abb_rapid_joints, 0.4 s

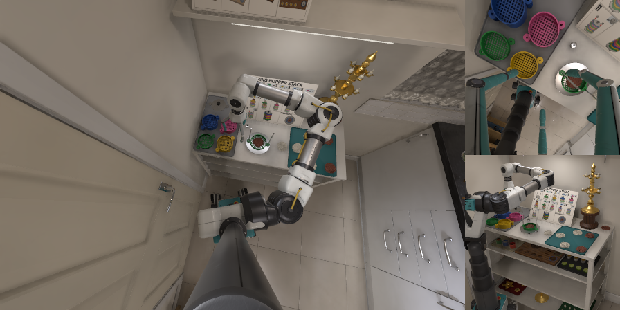R joints 104 41 -94 102 -79 93 -11, 473 -112 205, -1 0 -100, -30 -95 1, 120, tips 0 -66 200, 57 33 200, -57 33 200. Torso joints 377. Base. Camera 51 -17 1015, 33 -5 -94, -17 -99 0
MoveAbsJ [104.5,41.4,-93.6,102.5,-79.4,93.3,-11.3], vmax, fine, tool0;
g_MoveTo 119.6;
Set_thumb [0.0,-66.2,199.6];
Set_index [57.1,33.0,199.6];
Set_middle [-57.5,33.3,199.6];
Set_torso [377.2];
Set_base [0.0,0.0,0.0];

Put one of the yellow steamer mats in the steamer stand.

MoveAbsJ [96.4,32.5,-97.1,99.7,-86.8,84.8,-20.5], vmax, fine, tool0;
g_MoveTo 120.2;
Set_thumb [0.0,-66.8,199.6];
Set_index [57.1,33.6,199.6];
Set_middle [-57.8,33.6,199.5];
Set_base [0.0,-0.2,0.0];
